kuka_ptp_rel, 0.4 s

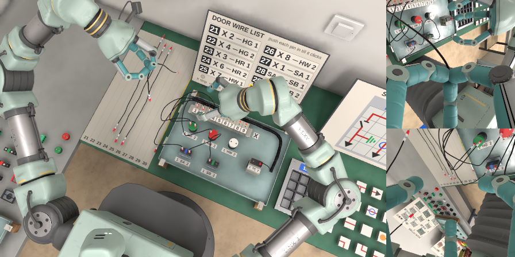R joints 96 30 -70 96 -99 98 8, 490 -18 344, -2 54 -84, -85 -46 -28, 76, tips 0 -46 146, 40 23 146, -40 23 146. L joints 106 45 -64 88 -86 110 -46, 471 145 478, -2 -70 -71, 37 -67 64, 0, tips 0 5 133, 7 -5 134, -9 -6 130. Torso joints 387. Base. Camera 191 -98 1196, 24 11 -96, 41 -91 0

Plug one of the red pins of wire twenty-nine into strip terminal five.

R: PTP_REL {A1 -1.00, A2 -0.73, A3 0.48, A4 0.53, A5 -0.43, A6 -1.54, A7 1.95}
R: GRIP(41.5)
R: SET_thumb({thumb_x 0.0, thumb_y 15.7, thumb_z -9.5})
R: SET_index({index_x -11.6, index_y -7.5, index_z -8.1})
R: SET_middle({middle_x 11.4, middle_y -7.5, middle_z -7.9})
L: PTP_REL {A1 0.52, A2 -5.61, A3 5.17, A4 0.25, A5 2.63, A6 -7.95, A7 13.13}
L: GRIP(0.5)
